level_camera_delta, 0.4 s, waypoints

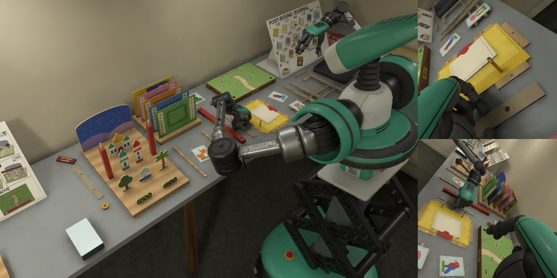R 445 767 1395, -23 97 -12, -86 -26 -43, 96, tips 15 -12 123, 24 105 125, 7 106 125, -10 40 66, -22 39 59. L 138 996 1136, 0 100 1, -76 1 -64, 9, tips 17 -30 106, 18 -63 108, 6 -44 63, -10 -42 57, -21 -41 52. Base. Camera 992, 0 68 73, 100 0 0

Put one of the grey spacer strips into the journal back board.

R500500500500500500499t500500500i500501500m500500500r500500500l500500499 L506462502500500500491t501495498i501507498m500499499r500500500l500499499 B500500500
